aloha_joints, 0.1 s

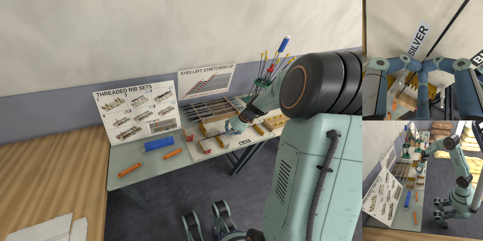R joints 35 17 108 34 44 123, 432 -217 27, 22 16 -96, -98 4 -22, 1, tips 0 -11 131, 6 4 132, -7 5 134. Torso joints 66. Base. Head -18 45. Camera 86 185 586, 67 -22 -71, -31 -95 0
[0.611, 0.298, 1.886, 0.594, 0.761, 2.140, 0.01, 0.000, -0.011, 0.131, 0.006, 0.004, 0.132, -0.007, 0.005, 0.134, 0.066, 0.000, 0.000, 0.000, -0.314, 0.785]

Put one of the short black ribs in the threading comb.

[0.612, 0.299, 1.885, 0.596, 0.764, 2.137, 0.07, 0.000, -0.016, 0.132, 0.013, 0.007, 0.132, -0.014, 0.008, 0.133, 0.066, 0.000, 0.000, 0.000, -0.313, 0.785]
